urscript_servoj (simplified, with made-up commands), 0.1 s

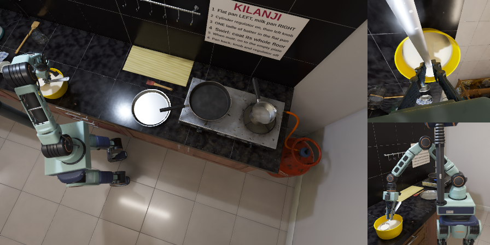R joints -87 36 15 103 16 35 -79, -138 513 944, -33 8 -94, -26 -97 0, 19. Torso joints 394. Base. Camera 595 -314 2244, 5 28 -96, 98 -18 0
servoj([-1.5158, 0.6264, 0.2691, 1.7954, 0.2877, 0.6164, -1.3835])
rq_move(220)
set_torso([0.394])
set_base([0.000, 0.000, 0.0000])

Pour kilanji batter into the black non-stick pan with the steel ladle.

servoj([-1.4462, 0.6056, 0.3209, 1.8157, 0.3301, 0.6167, -1.4417])
rq_move(255)
set_base([0.000, 0.000, -0.0001])
